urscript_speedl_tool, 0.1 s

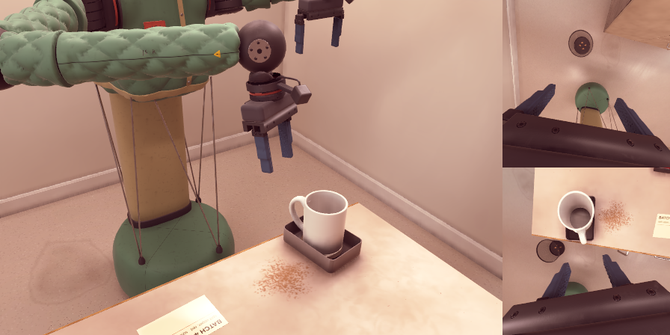R 50 421 740, 16 98 -12, -58 0 -82, 60. L 175 331 1181, 0 100 0, -84 0 -54, 110. Camera 587, 0 51 86, 100 0 0

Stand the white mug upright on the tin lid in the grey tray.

halt
